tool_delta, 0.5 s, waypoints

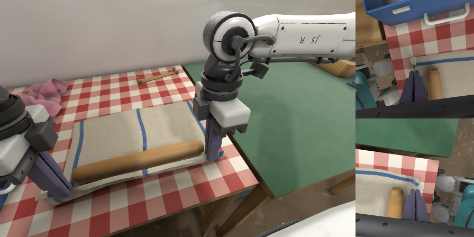R 82 334 213, 4 99 -14, 26 -14 -95, 2. L -235 330 124, 4 99 -13, -26 14 96, 2. Base. Head -19 45. Camera 392, 0 71 71, 100 0 0

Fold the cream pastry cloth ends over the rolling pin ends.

R502445484475500500498 L502560485526500500498 B500500500
